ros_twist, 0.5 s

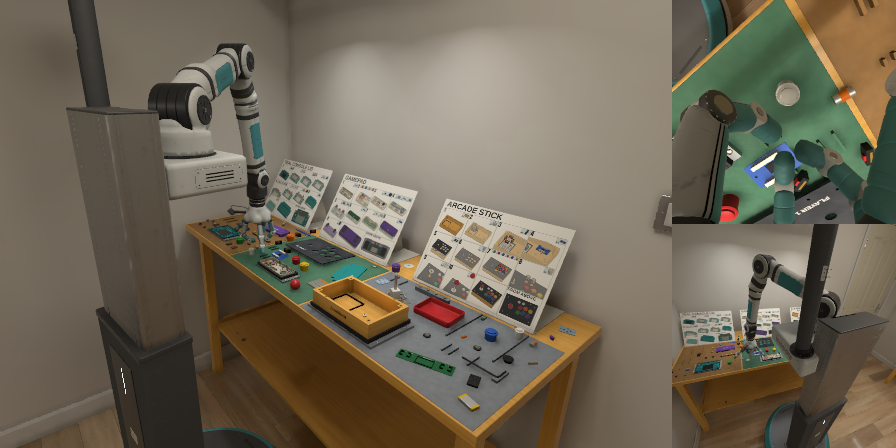R 447 284 911, 1 9 -100, 99 -14 0, 18, tips 0 -17 133, 113 -36 129, 10 14 133, -10 14 132, -109 -35 132. Base. Camera -388 -945 1465, 68 66 -31, 70 -72 1

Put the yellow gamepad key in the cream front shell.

twist: {linear: {x: 0.001, y: 0.000, z: 0.000}, angular: {x: 0.00, y: 0.00, z: 0.00}}
gripper: {position: 0.018}
thumb: {thumb_x: 0.000, thumb_y: 0.000, thumb_z: 0.000}
index: {index_x: 0.000, index_y: 0.000, index_z: 0.000}
middle: {middle_x: 0.000, middle_y: 0.000, middle_z: 0.000}
ring: {ring_x: 0.000, ring_y: 0.000, ring_z: 0.000}
little: {little_x: 0.000, little_y: 0.000, little_z: 0.000}
cmd_vel: {linear: {x: 0.075, y: 0.303}, angular: {z: 0.001}}
